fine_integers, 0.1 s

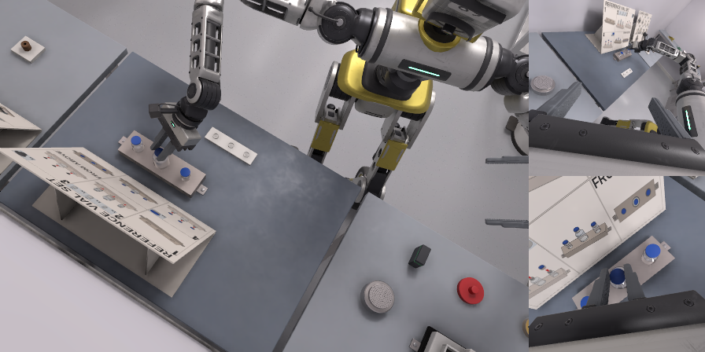R 401 -556 94, 45 -42 -78, -69 -72 -1, 24. L 390 153 340, 8 -89 -45, -89 -26 36, 110. Base. Camera 801 -306 1088, -38 2 -92, -24 96 12
40111,-55586,9415,25626,-10310,8954,2372,39029,15260,34004,18314,-10756,7658,11000,0,0,0

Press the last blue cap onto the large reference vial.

40128,-55599,8831,25780,-10357,8671,1394,39151,15124,33978,18337,-10756,7635,11000,-21,-4,-2
